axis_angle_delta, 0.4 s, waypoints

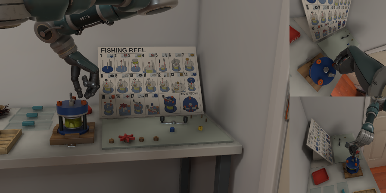R 491 -251 145, -2 10 -100, 31 -94 -10, 3, tips 15 38 124, 21 57 126, 4 56 125, -10 40 66, -21 39 59. Base. Camera -369 -321 361, 96 -14 -26, -14 -99 1

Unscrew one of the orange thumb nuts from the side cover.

position: -0.1 -0.2 0.0; rotation: -0.04 0.09 -0.99 57.8; gripper: 0.3; thumb: 0.0 0.0 0.0; index: 0.1 -0.1 -0.1; middle: 0.1 -0.1 -0.1; ring: 0.0 0.0 0.0; little: 0.0 0.0 0.0
base: 0.0 0.0 0.0
